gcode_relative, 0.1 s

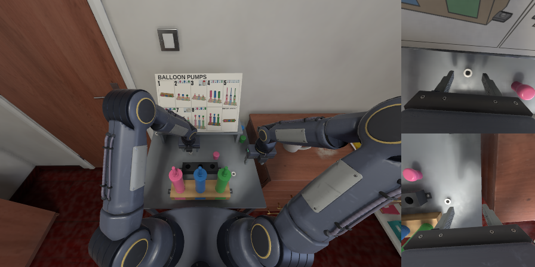R 374 -261 122, 0 0 -100, 0 -100 0, 67. L 495 56 42, 17 0 -98, 0 -100 0, 67. Base. Camera 49 -1 744, 63 0 -78, 0 -100 0

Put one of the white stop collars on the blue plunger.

T2 G91 G1 X0.0 Y-0.2 Z-3.4
